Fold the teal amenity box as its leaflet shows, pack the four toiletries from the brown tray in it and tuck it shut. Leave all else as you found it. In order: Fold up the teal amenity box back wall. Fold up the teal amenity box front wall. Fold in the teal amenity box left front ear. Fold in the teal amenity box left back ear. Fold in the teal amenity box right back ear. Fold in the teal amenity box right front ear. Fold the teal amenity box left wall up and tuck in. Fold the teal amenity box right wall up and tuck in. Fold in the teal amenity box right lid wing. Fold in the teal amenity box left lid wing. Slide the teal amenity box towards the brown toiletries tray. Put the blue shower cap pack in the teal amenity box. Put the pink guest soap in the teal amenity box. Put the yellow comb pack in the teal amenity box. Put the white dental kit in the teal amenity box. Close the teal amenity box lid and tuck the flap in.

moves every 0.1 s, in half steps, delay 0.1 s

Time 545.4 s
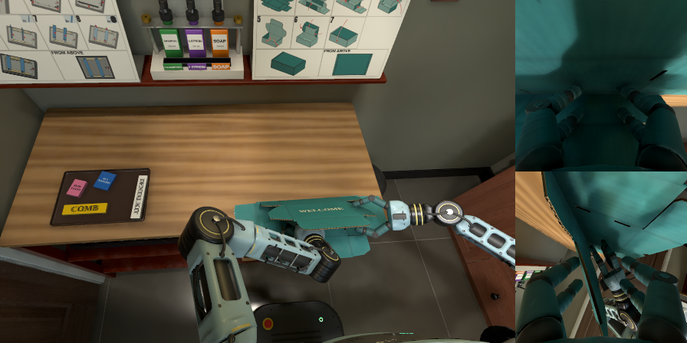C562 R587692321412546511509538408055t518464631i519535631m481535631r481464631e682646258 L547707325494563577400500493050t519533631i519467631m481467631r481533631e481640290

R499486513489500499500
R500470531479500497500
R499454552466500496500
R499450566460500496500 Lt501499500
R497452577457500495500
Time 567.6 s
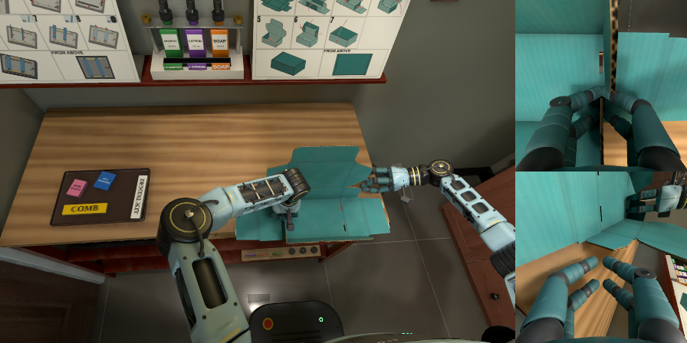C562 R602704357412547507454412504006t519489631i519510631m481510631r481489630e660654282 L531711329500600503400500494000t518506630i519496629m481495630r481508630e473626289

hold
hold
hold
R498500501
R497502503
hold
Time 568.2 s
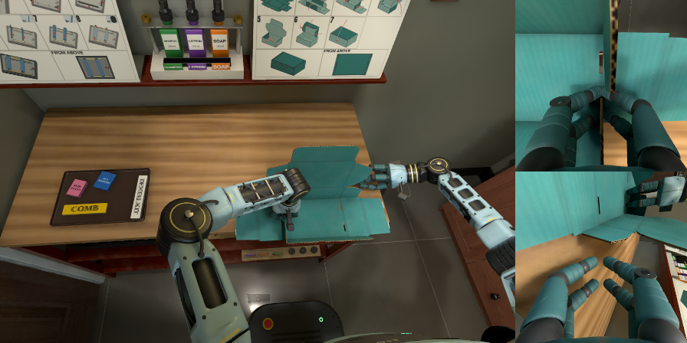C562 R602704359412547508454412504006t519488631i519511631m481511631r481489631e659654283 L531711329500600503400500494000t518506630i519496629m481495630r481508630e473626289

hold
hold
R480500501500492500500
R463500499500486500500
R459500494499484498500
R472500489499490498500
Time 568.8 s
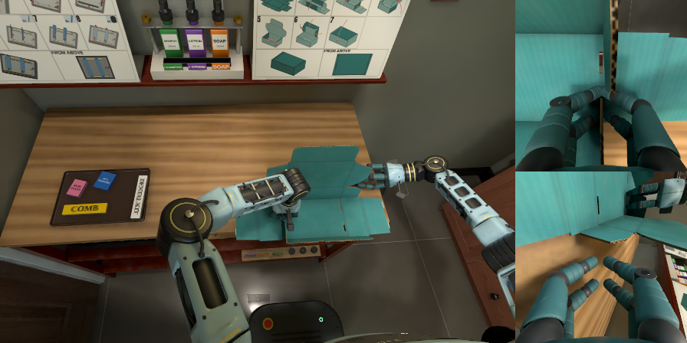C562 R598705359412546504454411502006t519488631i519511631m481511631r481489631e655654286 L531711329500600503400500494000t518506630i519496629m481495630r481508630e473626289

R497500472
R517500454500502500500
R522500434500510500500
R511500423501518502500
R490498420499526504500
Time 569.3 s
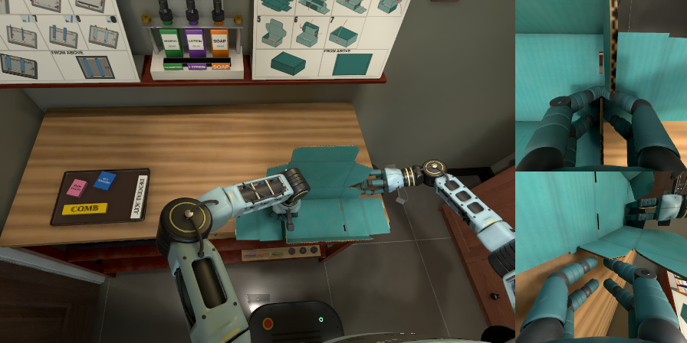C562 R599705350412547505453412502007t519488631i519511631m481511631r481489631e667654275 L532711329500600503400500494000t518506630i519496629m481495630r481508630e473626289

R468496426500532508500
R453496438501530510500
R444496451500524508500
R440500466501512502500
R439502481498498494500i500501500
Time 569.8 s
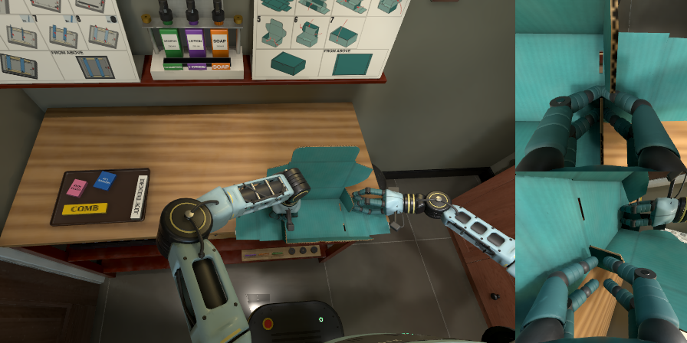C562 R592704337413544522458410511006t519488631i519510631m481511631r481489631e675653263 L532711329500600503400500494000t518506630i519496629m481495630r481508630e473626289

R446504491497480488500
R456504499495468483500
R457506503495464474500
R454506506496466468500
R451506509499472463500m500502501
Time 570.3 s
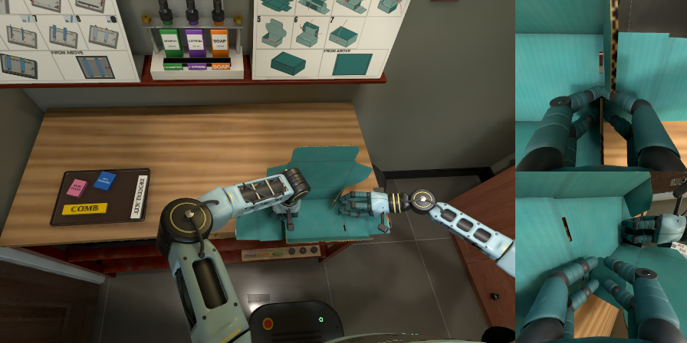C562 R581705334415552510449414506007t519488631i519511631m481509631r481489631e671653271 L532711329500600503400500494000t518506630i519496629m481495630r481508630e473626289

R454506512500480461500
R460504512501484463500m500502501
R470502510500488469500
R479500506501492479500m500502500
hold
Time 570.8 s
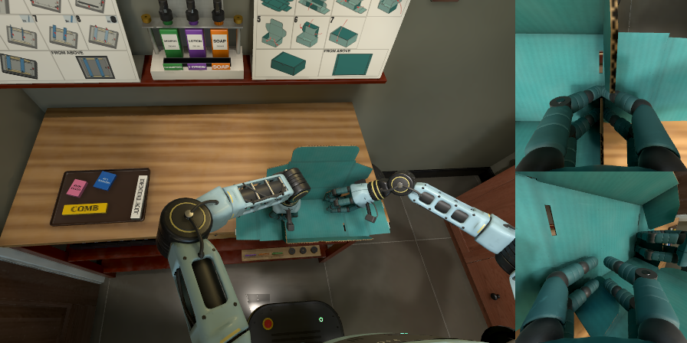C562 R572707336431572496428431496007t519488631i519511631m481511631r481489631e661650284 L531711329500600503400500494000t518506630i519496629m481495630r481508630e473626289

R494500502m500501500
hold
hold
R534502495501500510500r500501501
R574502491499500521500
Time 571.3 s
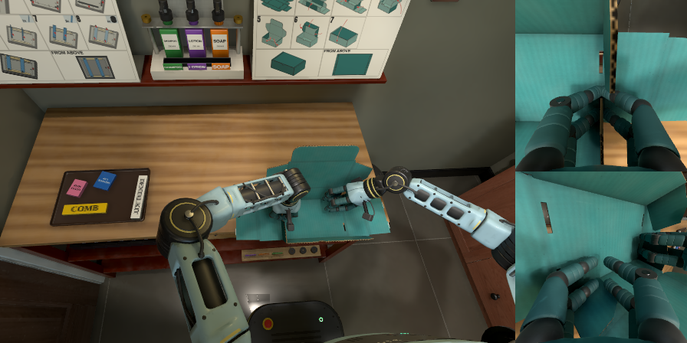C562 R571707336435576496425435495007t519488631i519511631m481511631r481488631e659649286 L531711329500600503400500494000t518506630i519496629m481495630r481508630e473626289

R606498493496500534500
R617492497496500542500m500499500 Lt500480488
R621490489497500546500
R622492468498500542500r500500499
R607494427499500529500
